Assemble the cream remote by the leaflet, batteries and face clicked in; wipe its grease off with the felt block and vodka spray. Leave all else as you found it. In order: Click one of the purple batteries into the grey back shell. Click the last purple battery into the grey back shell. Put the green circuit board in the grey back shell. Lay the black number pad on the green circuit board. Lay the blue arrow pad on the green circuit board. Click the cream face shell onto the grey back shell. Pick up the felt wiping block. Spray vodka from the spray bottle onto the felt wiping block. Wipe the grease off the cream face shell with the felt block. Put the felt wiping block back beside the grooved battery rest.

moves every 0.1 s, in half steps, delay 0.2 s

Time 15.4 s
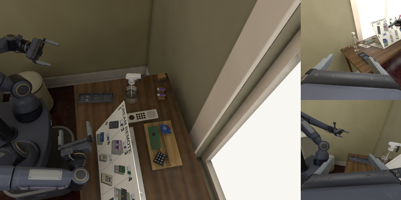C556 R433724358474510596594478527110e376688294 L390722460597510479476534409110e291691412

hold
R500496500 L500498500
R500490500e500492500 L500492500e500492500
R498482501e500482500 L498482501e500482500
R498474501e500472500 L498474501e500472500
R500468502e500466500 L500468502e500466500
R500460500e500462500 L500460500e500462500
R500452500e498458501 L500452500e499460498
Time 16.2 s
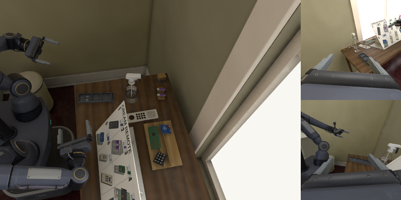C556 R433718358474510596594478527110e376683295 L390717460597510479477534409110e291686412

R498446500e497454503 L498448501e499458496
R498448501e498454501 L498450501e500456498
R500452502e500456500 L498454501e500456500
R500456502e500456500 L500454500e500456500
R500458500e500458500 L500456500e500458500
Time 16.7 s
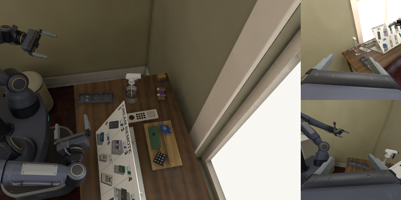C556 R433707358474510596594478527110e375672295 L390706460597510479476534409110e291676411

R498460500e500458500 L500460502e500458502
R498458500e500458500 L498458501e500458502
R498454501e500456500 L498456500e500456500
R500454502e500456498 L500456500e500454500
R500454502e500456500 L500456502e500456500
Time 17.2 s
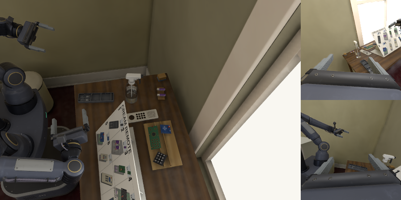C556 R433695358474510596594478527110e375660295 L390693460597510479476534409110e291664411

R500456500e500458500 L500456502e500458500
R498458500e500458500 L498456501e500458500
R498460500e500458498 L498460500e500458500
R500456502e500456500 L500456500e500456500
R500456502e502456500 L500456500e500456500
